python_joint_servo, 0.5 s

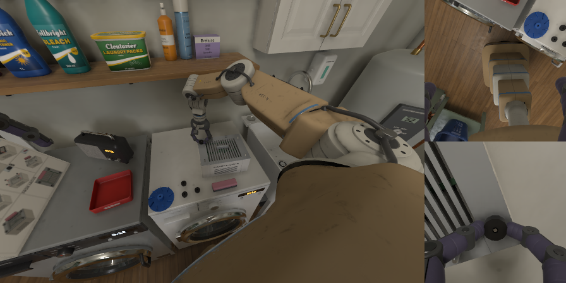R joints 94 27 -128 48 -64 26 84, 498 -401 125, 0 0 -100, 85 53 0, 18, tips 0 -18 146, 0 17 146. L joints 156 -10 -146 74 -33 79 -87, 399 95 486, 0 0 -100, 0 -100 0, 126, tips 0 75 146, 0 -74 147. Torso joints 626. Base. Head -45 44. Camera 76 -61 649, 51 -51 -70, -71 -71 0
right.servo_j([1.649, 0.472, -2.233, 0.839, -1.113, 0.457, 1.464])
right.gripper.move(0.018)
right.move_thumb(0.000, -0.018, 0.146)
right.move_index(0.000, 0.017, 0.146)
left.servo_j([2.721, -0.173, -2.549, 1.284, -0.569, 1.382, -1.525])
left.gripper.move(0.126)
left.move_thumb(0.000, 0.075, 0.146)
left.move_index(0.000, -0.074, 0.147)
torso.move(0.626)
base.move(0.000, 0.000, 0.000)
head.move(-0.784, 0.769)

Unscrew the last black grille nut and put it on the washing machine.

right.servo_j([1.650, 0.483, -2.202, 0.847, -1.134, 0.433, 0.268])
right.gripper.move(0.003)
right.move_thumb(0.000, 0.011, 0.131)
right.move_index(0.000, -0.022, 0.122)
left.servo_j([2.725, -0.174, -2.551, 1.279, -0.570, 1.389, -1.528])
torso.move(0.624)
